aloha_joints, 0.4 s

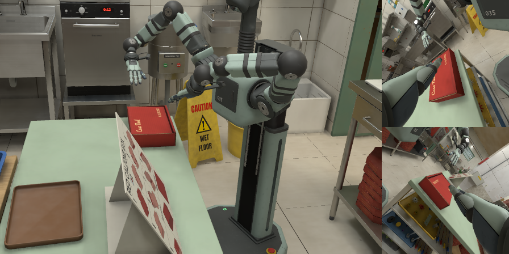R joints 163 34 -54 104 -70 -54 -75, 349 -378 957, 10 24 -97, 32 91 26, 25, tips 46 87 63, 22 120 81, 3 129 85, -15 122 82. L joints 156 40 46 125 20 -39 -70, 356 71 1008, -1 1 -100, -7 100 1, 25, tips 47 -87 63, 22 -121 81, 3 -129 85, -15 -122 81. Torso joints 622. Base. Camera 1161 1317 1674, -49 -75 -44, -85 53 5
[2.729, 0.701, 0.809, 2.186, 0.351, -0.674, -1.221, 0.31, 0.047, -0.087, 0.063, 0.022, -0.121, 0.081, 0.003, -0.129, 0.085, -0.015, -0.122, 0.081, 2.846, 0.590, -0.946, 1.818, -1.230, -0.948, -1.316, 0.31, 0.046, 0.087, 0.063, 0.022, 0.120, 0.081, 0.003, 0.129, 0.085, -0.015, 0.122, 0.082, 0.622, 0.000, 0.000, 0.000]

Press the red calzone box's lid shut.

done
